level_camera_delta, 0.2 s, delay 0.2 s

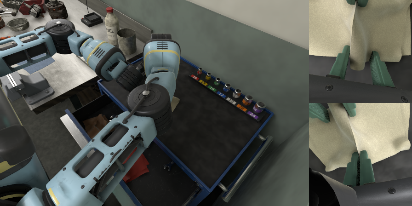R 27 559 551, 0 100 0, -68 0 73, 2. L -13 595 485, 30 91 27, 67 0 -74, 34. Base. Camera 761, 1 78 63, 100 -1 0

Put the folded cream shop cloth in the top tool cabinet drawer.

R500500500500500500498 L504505497500500500500 B500500500
